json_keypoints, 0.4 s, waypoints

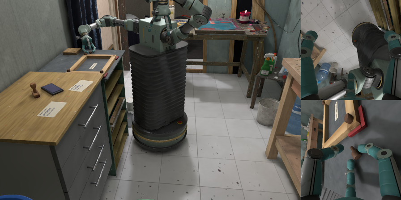R 467 -328 952, 23 85 -48, -12 -47 -88, 36, tips 0 -26 146, 22 13 147, -23 14 147. L 274 358 1210, 0 0 -100, 68 -74 0, 142, tips 0 82 147, 71 -41 147, -71 -41 147. Base. Camera 1270 1497 1599, -53 -68 -51, -78 62 -2
{"right": {"points": [440.3, -429.9, 1009.5, 470.8, -315.1, 976.4, 463.9, -341.5, 926.9], "thumb": [0.0, -26.2, 146.5], "index": [22.2, 12.7, 146.5], "middle": [-23.2, 13.5, 146.7]}, "left": {"points": [273.5, 357.6, 1330.5, 328.7, 298.2, 1210.5, 218.9, 417.5, 1210.5], "thumb": [0.0, 82.0, 146.6], "index": [71.1, -41.0, 146.5], "middle": [-71.1, -41.0, 146.5]}, "base": [0.0, 0.0, 0.000]}

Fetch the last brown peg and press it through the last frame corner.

{"right": {"points": [440.1, -429.9, 1000.0, 470.5, -315.2, 966.8, 463.7, -341.5, 917.4], "thumb": [0.0, -26.7, 146.5], "index": [22.4, 12.7, 146.1], "middle": [-23.3, 13.7, 146.6]}, "left": {"points": [273.2, 357.7, 1330.5, 328.3, 298.2, 1210.6, 218.6, 417.5, 1210.5]}}
